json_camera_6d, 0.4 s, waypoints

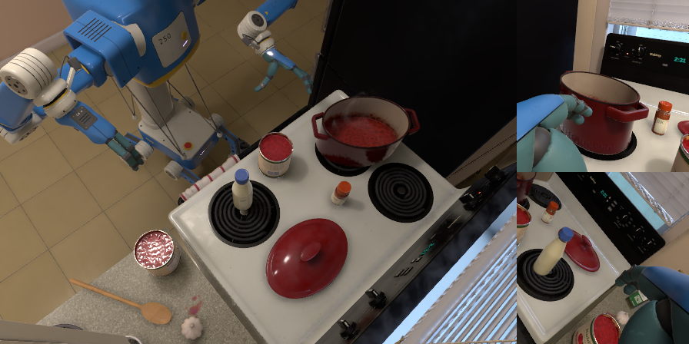R -333 -55 844, -3 43 90, 83 51 -22, 96, tips 15 -37 106, 21 130 107, 4 130 108. L 75 -241 1139, -3 98 22, -99 -6 13, 96, tips 15 33 109, 21 -127 110, 4 -128 111. Base. Camera 1048, 2 -44 -90
{"right": {"position": [-0.333, -0.055, 0.844], "rotation": [0.557, -0.742, 0.373, 0.830, 0.511, -0.223], "gripper": 0.096, "thumb": [0.015, -0.037, 0.106], "index": [0.021, 0.130, 0.107], "middle": [0.004, 0.130, 0.108]}, "left": {"position": [0.075, -0.241, 1.139], "rotation": [-0.141, 0.210, -0.967, -0.989, -0.064, 0.130], "gripper": 0.096, "thumb": [0.015, 0.033, 0.109], "index": [0.021, -0.127, 0.110], "middle": [0.004, -0.128, 0.111]}, "base": [0.000, 0.000, 0.000]}

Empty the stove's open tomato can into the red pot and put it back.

{"right": {"position": [-0.333, -0.055, 0.844], "rotation": [0.557, -0.741, 0.374, 0.830, 0.511, -0.223], "gripper": 0.096, "thumb": [0.015, -0.037, 0.106], "index": [0.021, 0.130, 0.107], "middle": [0.004, 0.130, 0.108]}, "left": {"position": [0.035, -0.159, 1.146], "rotation": [0.045, -0.231, -0.972, -0.994, 0.090, -0.067], "gripper": 0.096, "thumb": [0.015, 0.033, 0.109], "index": [0.021, -0.127, 0.110], "middle": [0.004, -0.128, 0.111]}, "base": [0.000, 0.000, 0.000]}
